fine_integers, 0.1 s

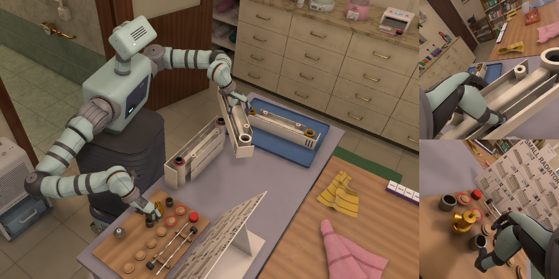R 405 -444 893, 0 0 -100, 100 -9 0, 28, tips 13 11 91, 13 68 91, 5 37 63. L 575 37 1065, 6 -26 -96, -85 -52 9, 57, tips 13 -3 105, 17 -72 105, 3 -73 105. Base. Camera 821 -1034 1968, -23 68 -69, 93 36 4
40482,-44354,89336,-23147,-21220,-39,2831,1280,1142,9086,1297,6795,9085,520,3671,6269,57520,3723,106483,25560,-14214,2633,5687,1282,-272,10482,1691,-7175,10542,269,-7263,10533,0,0,0

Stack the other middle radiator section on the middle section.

40442,-44354,89354,-23150,-21223,-46,2824,1350,1115,9088,1282,6809,9087,521,3675,6298,54777,1052,108420,24303,-15958,2336,4242,1708,-4873,9376,1678,-4156,9847,340,-5459,10135,2,4,2
